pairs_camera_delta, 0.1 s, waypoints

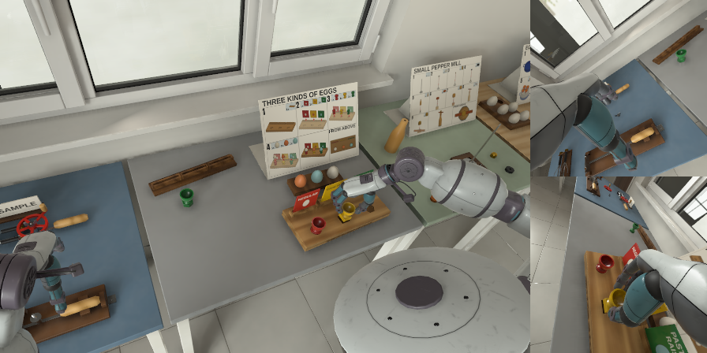R 279 106 1186, -10 65 75, -99 -15 -1, 37, tips 22 27 153, 30 85 154, 5 85 155. L -448 213 769, -10 66 75, 41 71 -57, 119, tips 21 14 152, 30 -130 154, 6 -130 154. Base. Camera 1022, 10 -66 -75

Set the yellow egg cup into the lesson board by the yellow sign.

R: position x=-2 y=+6 z=+6 rotation rx=+0.3 ry=-0.3 rz=-0.4 grip=-15 thumb thumb_x=+2 thumb_y=+25 thumb_z=-6 index index_x=-1 index_y=-15 index_z=-4 middle middle_x=+1 middle_y=-10 middle_z=-3 | base forward=+0 left=+0 turn_left=+0.0
